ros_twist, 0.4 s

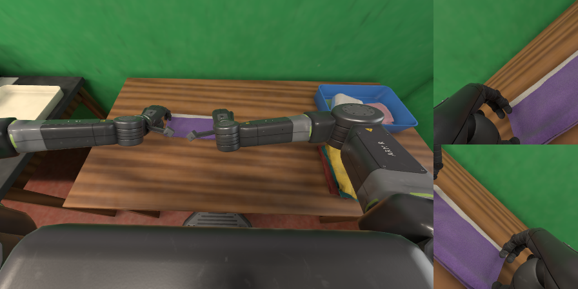R 458 5 61, 26 0 -97, 96 12 26, 37, tips 15 21 124, 24 73 126, 6 73 125, -10 40 66, -21 39 60. L 469 224 61, 26 0 -96, -96 11 -26, 37, tips 15 -21 124, 24 -73 125, 6 -73 125, -10 -40 66, -22 -39 59. Base. Camera 80 3 568, 50 1 -86, 2 -100 0

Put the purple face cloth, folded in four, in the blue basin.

right_twist: {linear: {x: -0.001, y: -0.002, z: 0.049}, angular: {x: -0.02, y: 0.11, z: 0.04}}
right_gripper: {position: 0.037}
right_thumb: {thumb_x: 0.000, thumb_y: 0.000, thumb_z: 0.000}
right_index: {index_x: 0.000, index_y: 0.000, index_z: 0.000}
right_middle: {middle_x: 0.000, middle_y: 0.000, middle_z: 0.000}
right_ring: {ring_x: 0.000, ring_y: 0.000, ring_z: 0.000}
right_little: {little_x: 0.000, little_y: 0.000, little_z: 0.000}
left_twist: {linear: {x: 0.001, y: 0.012, z: 0.050}, angular: {x: -0.01, y: 0.10, z: 0.00}}
left_gripper: {position: 0.037}
left_thumb: {thumb_x: 0.000, thumb_y: 0.000, thumb_z: 0.000}
left_index: {index_x: 0.000, index_y: 0.000, index_z: 0.000}
left_middle: {middle_x: 0.000, middle_y: 0.000, middle_z: 0.000}
left_ring: {ring_x: 0.000, ring_y: 0.000, ring_z: 0.000}
left_little: {little_x: 0.000, little_y: 0.000, little_z: 0.000}
cmd_vel: {linear: {x: 0.000, y: 0.000}, angular: {z: 0.000}}
